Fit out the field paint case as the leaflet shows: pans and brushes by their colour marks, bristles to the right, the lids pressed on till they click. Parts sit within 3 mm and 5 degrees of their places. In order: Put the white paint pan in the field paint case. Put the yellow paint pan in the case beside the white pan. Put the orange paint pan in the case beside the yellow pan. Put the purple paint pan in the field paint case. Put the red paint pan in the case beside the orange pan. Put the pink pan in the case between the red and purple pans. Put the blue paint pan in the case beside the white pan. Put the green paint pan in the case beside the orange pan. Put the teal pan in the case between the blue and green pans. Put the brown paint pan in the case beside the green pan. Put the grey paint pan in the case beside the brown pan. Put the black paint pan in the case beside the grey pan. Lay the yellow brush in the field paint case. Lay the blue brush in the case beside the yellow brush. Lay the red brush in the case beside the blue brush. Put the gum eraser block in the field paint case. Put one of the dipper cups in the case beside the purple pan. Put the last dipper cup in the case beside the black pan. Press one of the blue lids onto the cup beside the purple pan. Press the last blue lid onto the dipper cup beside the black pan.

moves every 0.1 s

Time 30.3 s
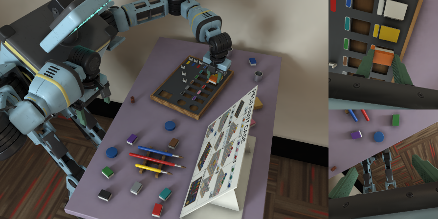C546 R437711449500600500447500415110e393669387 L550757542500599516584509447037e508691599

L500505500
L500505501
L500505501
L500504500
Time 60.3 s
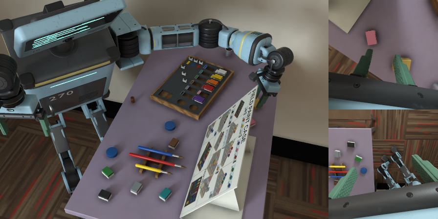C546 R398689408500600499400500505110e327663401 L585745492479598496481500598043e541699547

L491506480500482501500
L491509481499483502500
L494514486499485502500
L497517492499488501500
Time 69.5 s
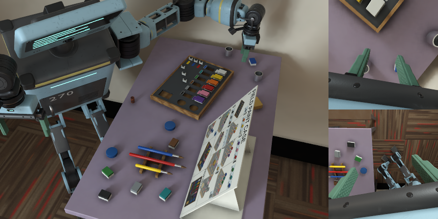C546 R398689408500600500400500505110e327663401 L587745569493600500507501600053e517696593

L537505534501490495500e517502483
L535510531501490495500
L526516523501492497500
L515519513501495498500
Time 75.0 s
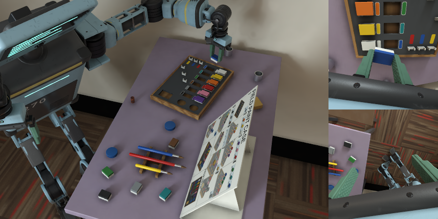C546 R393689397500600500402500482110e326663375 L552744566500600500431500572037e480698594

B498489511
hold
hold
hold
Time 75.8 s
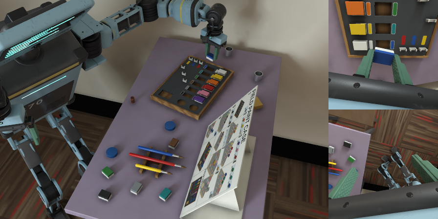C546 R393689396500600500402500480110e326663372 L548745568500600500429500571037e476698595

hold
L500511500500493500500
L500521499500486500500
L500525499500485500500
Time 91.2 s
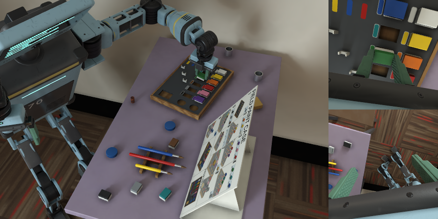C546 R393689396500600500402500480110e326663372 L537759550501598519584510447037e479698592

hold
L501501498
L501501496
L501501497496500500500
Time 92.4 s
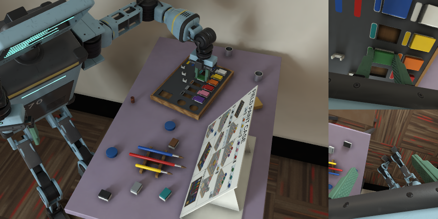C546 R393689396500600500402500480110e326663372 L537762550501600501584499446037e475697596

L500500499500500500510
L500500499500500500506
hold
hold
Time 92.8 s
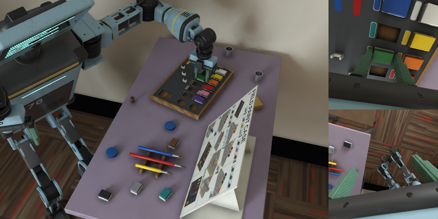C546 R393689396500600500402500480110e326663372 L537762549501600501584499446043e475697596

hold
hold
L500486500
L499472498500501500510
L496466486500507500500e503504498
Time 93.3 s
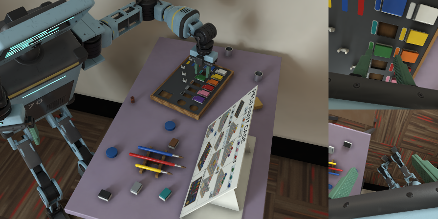C546 R393689396500600500402500480110e326663372 L537754549502600501583499445051e475696596

L492467472500513501500
L489475459500516501500
L487487452500516500500
L486495449500516500500
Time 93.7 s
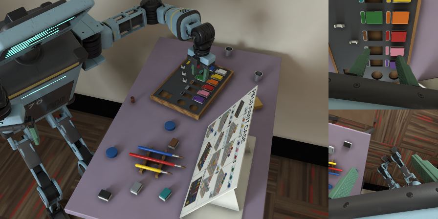C546 R393689396500600500402500480110e326663372 L532744530502600501568499427053e481698590

L485499448500516500500
L485500448500516501500
L485500448500516501500
L486501448500516500500
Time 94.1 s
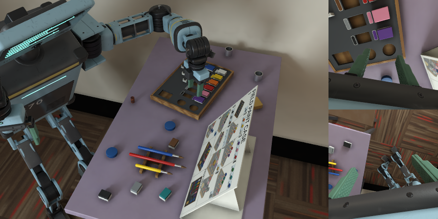C546 R393689396500600500402500480110e326663372 L525744507501600501548500412053e490700578

L486500448499516500500
L485500448499516501500e519503460
L485500448500516500500e517502458
L486500448500516500500e515501456
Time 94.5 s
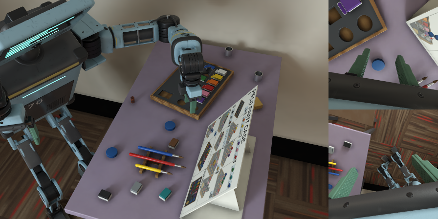C546 R393689396500600499402500480110e326663372 L519744484501600500525500403053e499702561

L485500448500516500500
L486500448499516500500
L485500448499516500500
L485500448500516500500
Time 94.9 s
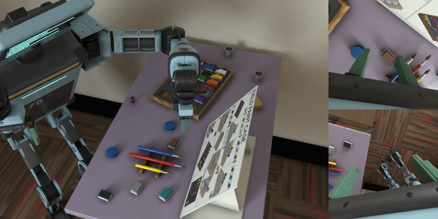C546 R393689396500600499402500480110e326663372 L512744461501600500501500400053e503703540

L485500448500516500500
L486500448500516500500
L486500448500516500500
L485499448499516500500
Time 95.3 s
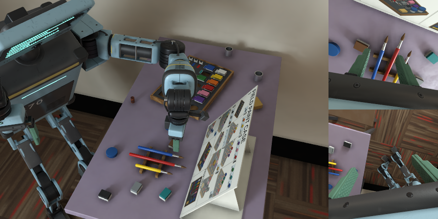C546 R393689396500600499402500480110e326663372 L506744438500600501476501403053e502703517

L485499448499516500500e486495451
L486500448499516500500e482494449
L485502448500516500500e478493449
L486505449500516500500
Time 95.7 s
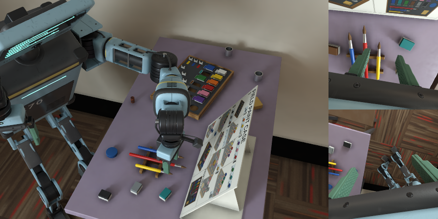C546 R393689396500600500402500480110e326663372 L500745418500600501456500410053e494701495

L487508452499516500500
L490514465499512500500
L495520480499507499500
L499514492499504499500
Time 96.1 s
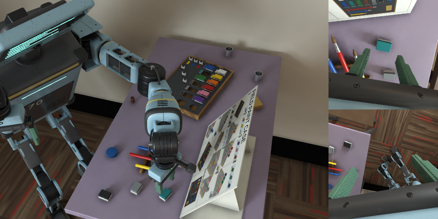C546 R393689396500600500402500480110e326663372 L495752402500600500440500420053e484702479

hold
L500500500500500500500
hold
hold
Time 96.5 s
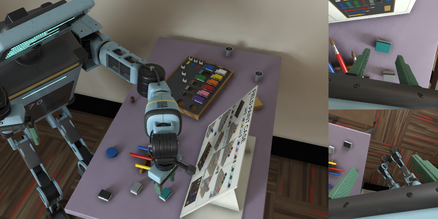C546 R393689396500600500402500480110e326663372 L495752402500600500439500421053e483702478

L501515500
L501528500500499500500
L500531500
L499524500
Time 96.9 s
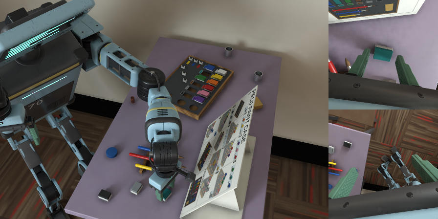C546 R393689396500600500402500480110e326663372 L495762402500600500440500420053e483707478

L500514500
L500504500
hold
L500500500500500500460
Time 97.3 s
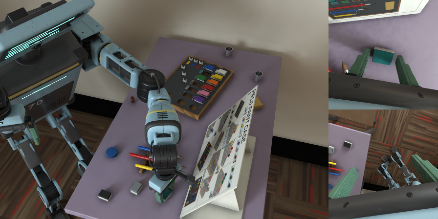C546 R393689396500600500402500480110e326663372 L495765402500600500440500420053e483709478

L500500500500500500460
L500500500500500500460
L500500500500500500462
hold
hold
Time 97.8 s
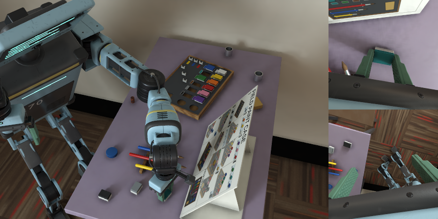C546 R393689396500600500402500480110e326663372 L495765402500600500440500420037e483709478

L500485500
L501470502500499500500
L503460510500493500500
L506460522500488500500
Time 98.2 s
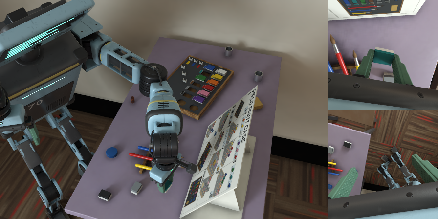C546 R393689396500600500402500480110e326663372 L496751405500600500446500416037e485703480

L510469536500486500500
L514483547500485500500
L516493552500485501500
L515498553500485501500
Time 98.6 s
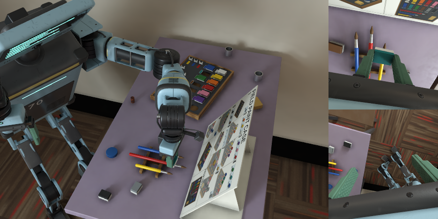C546 R393689396500600500402500480110e326663372 L501744422501600499463499407037e497701499

L515500554501485501500
L516501554501485501500
L516501554501485501500
L516501554501485500500
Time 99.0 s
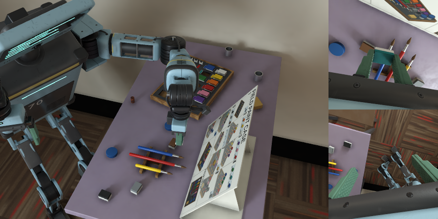C546 R393689396500600500402500480110e326663372 L509744449500600499488500401037e503702523

L515501553500485500500
L515501553500485500500
L516500553500485501500
L516500552501485501500
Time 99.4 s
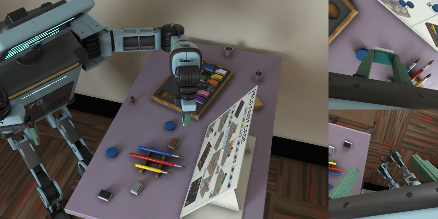C546 R393689396500600500402500480110e326663372 L516744472500600499511499401037e503703545

L516501553501485500500
L515500553500485500500
L515500552500485500500
L515500553500485500500
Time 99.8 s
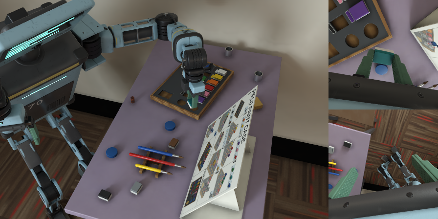C546 R393689396500600500402500480110e326663372 L523745495500600499534499406037e497702565

L516500552500485500500
L516500553501485500500
L516500553501486500500
L516500552500486500500
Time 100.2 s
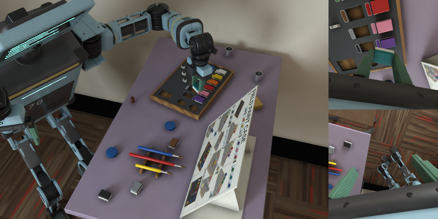C546 R393689396500600500402500480110e326663372 L530745519500600500554499416037e488700581

L515500552500485500500
L515500552500485500500
L516501553500485500500
L516503552500485500500
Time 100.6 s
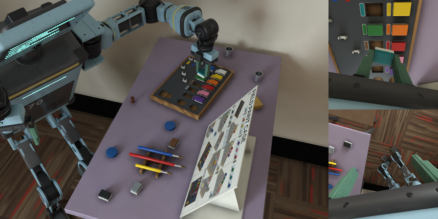C546 R393689396500600500402500480110e326663372 L537745542500600499572499430037e479697592

L515509551501485500500e485500515
L514517546501486500500
L510523530500489500500
L504526514500493500500
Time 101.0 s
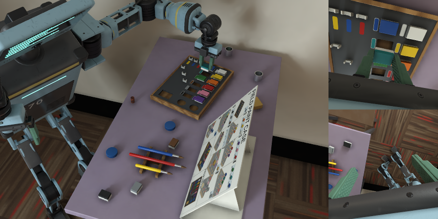C546 R393689396500600500402500480110e326663372 L542753558500600499583500445037e474697596

L501516505
L500505501500499499500
hold
hold
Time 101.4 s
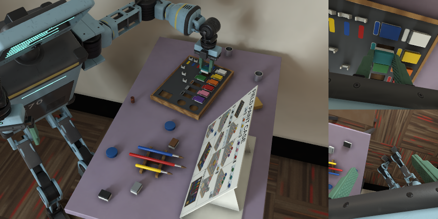C546 R393689396500600500402500480110e326663372 L542756559501600499584499446037e474697597

L500500500501500500500
L501501500506500500500
L502502500510500500500
L502502500512500500500
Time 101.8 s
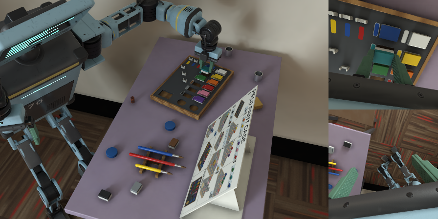C546 R393689396500600500402500480110e326663372 L543757559500600510584505447037e476697595

L501503500512500500500
L501504501
L500505500502500500500
L500505501
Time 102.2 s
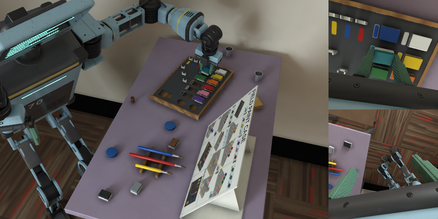C546 R393689396500600500402500480110e326663372 L543759559500598518585509447037e478698593

L500504500
L500503499
L501501497
L501501496
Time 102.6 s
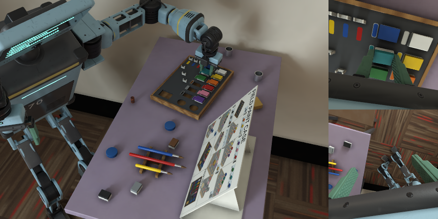C546 R393689396500600500402500480110e326663372 L543760559500598518584509447037e479698592

L501501498496500500500
L501503499492500500500
L500504500491500500500
L500504500491500499500
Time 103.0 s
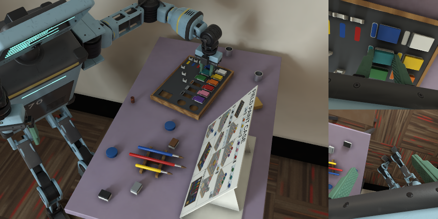C546 R393689396500600500402500480110e326663372 L543761559500600508584504447037e477697594

L500504500491500499500
L500503500494500500500
hold
hold
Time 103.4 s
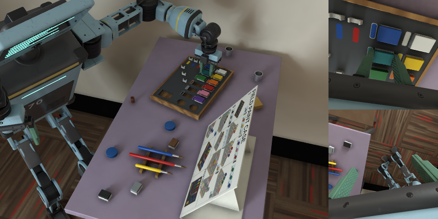C546 R393689396500600500402500480110e326663372 L543762559501600501584500446037e475697596

L500501500500500500510
L500501500500500500506
hold
hold
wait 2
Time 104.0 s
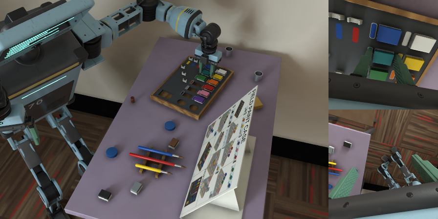C546 R393689396500600500402500480110e326663372 L543762559501600501584500446043e475697596

L500486500
L499471498500501500510
L495464488499508500500
L491466476500515500500
